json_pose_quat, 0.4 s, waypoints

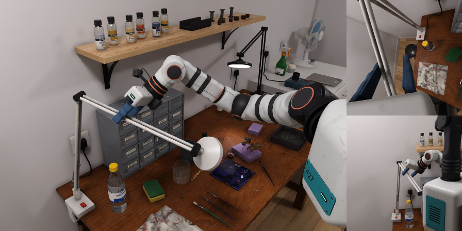R 548 -342 439, 70 8 -71, -32 -86 -40, 56. Camera 412 409 864, -1 -87 -49, -100 1 0
{"arm": {"position": [0.548, -0.342, 0.439], "rotation": [0.134, -0.897, 0.230, -0.354], "gripper": 0.056}}

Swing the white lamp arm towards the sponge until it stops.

{"arm": {"position": [0.537, -0.422, 0.449], "rotation": [0.003, -0.917, 0.087, -0.390], "gripper": 0.055}}
